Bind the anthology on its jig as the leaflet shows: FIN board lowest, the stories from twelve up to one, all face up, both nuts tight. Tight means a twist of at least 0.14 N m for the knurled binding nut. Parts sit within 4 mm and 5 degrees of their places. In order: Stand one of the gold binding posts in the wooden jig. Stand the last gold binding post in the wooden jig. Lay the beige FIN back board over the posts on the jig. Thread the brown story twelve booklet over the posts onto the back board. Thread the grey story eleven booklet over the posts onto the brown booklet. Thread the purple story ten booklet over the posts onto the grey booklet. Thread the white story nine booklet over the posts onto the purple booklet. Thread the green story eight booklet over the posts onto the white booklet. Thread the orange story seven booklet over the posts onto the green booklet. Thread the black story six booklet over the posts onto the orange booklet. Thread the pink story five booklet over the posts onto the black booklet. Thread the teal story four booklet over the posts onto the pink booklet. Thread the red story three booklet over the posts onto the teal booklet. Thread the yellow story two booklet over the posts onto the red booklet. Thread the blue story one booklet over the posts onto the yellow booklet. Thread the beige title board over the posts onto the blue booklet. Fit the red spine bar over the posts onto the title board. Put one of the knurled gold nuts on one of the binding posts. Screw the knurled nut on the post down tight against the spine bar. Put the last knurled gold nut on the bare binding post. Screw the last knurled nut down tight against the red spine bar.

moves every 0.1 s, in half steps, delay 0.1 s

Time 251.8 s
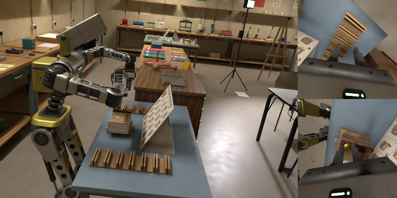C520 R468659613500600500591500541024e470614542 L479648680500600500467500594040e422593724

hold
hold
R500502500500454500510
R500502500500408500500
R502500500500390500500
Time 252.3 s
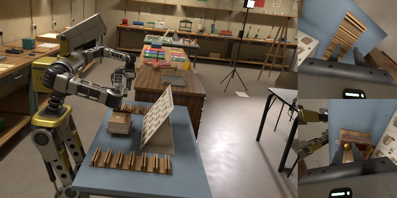C520 R468659613500600499590500544034e470614542 L479648680500600500467500594040e422593724

R500498500500390502500
R500498502500390502500
R500500502500390500500
R500500502502390500500
R500500500502392500500
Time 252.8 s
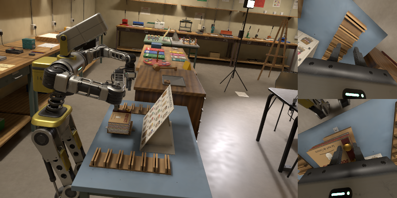C520 R468659614500600499506501600034e471609542 L480648680500600500467500594040e422593724

R500500500500392500500
R500498500500390500500
R500500500500390500500
R500500500500390500500
R500500502500390500500
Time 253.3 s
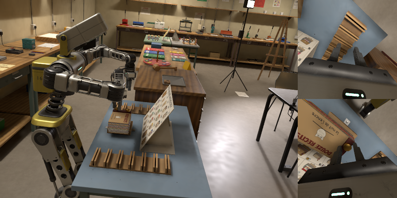C520 R468659614500600500417500556034e472606542 L479648680500600500467500594040e422593724

R500500502500392500500
R498500500500392500500
R498500500500390500500
R500500500500390500500
R500500500500390500500
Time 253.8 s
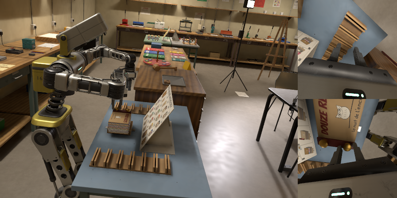C520 R467659614501600500410501456034e472603542 L479648680500600500467500594040e422593724

R500500498500392502500
R500500498500392502500
R500500500500390500500
R500500500500390500500
R500500500500390500500
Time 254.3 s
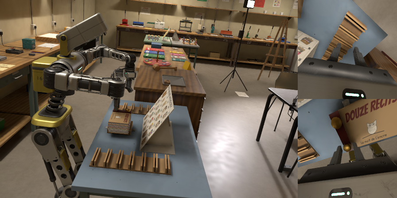C520 R468659614500600500493500400034e472601541 L480648680500600500467500594040e422593724

R500500500500390500500
R500500500500392500500
R500500500500392500500
R500500498500390500500
R500500498500398500500
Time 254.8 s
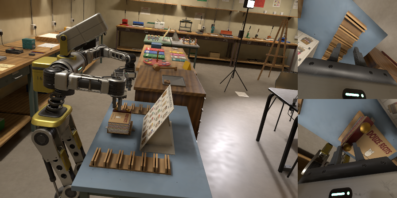C520 R468659614500600500583500444034e472599541 L479648680500600500467500594040e422593724

R500500500500438500500
R500500500500478500500
hold
hold
R500500500500548500466
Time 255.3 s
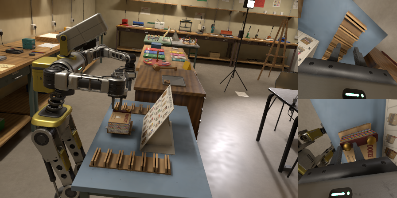C520 R467659613499600500600501491034e472599541 L479648680500600500467500594040e422593724

R500500500500594500500
R500500500500608500500
R500500500500608500500
R500500500500610500500
R500500500500610500500
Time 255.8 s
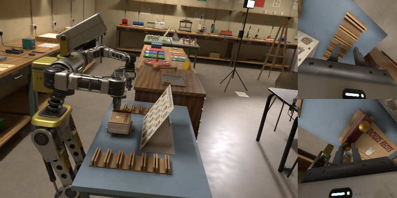C520 R467659613500600501565501424024e472600541 L479648680500600500467500594040e422593724

R500500500498610500500
R502500500498610500500e500510504
R502500500500610500500
R500500500500610500500
R500500500500610500500
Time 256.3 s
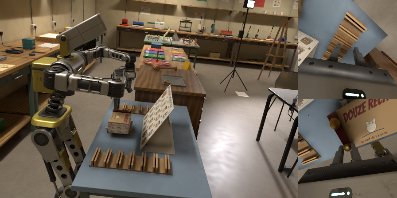C520 R467659614500600501467501406024e472602541 L479648680500600500467500594040e422594724

R500500500498608500500
R500500500498608500500
R500500500500610500500
R500500500500610498500e498514502
R502500500500610500500
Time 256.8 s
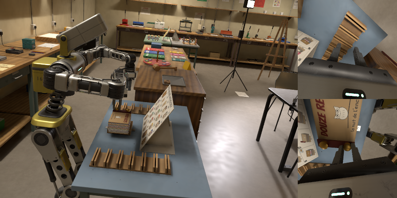C520 R468659614500600500402500482024e472603542 L480648680500600500467500594040e422594724

R502500500500610500500
R502500500500610500500
R500500500498608498500
R500500500498608498500
R502500498500610500500
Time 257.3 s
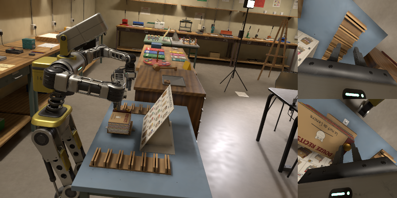C520 R468659614500600500435500576024e471607542 L480648680500600500467500594040e422593724

R500500498500610500500
R500500498498610500500
R500500500498610500500
R500502498498610500500
R500502498500610500500
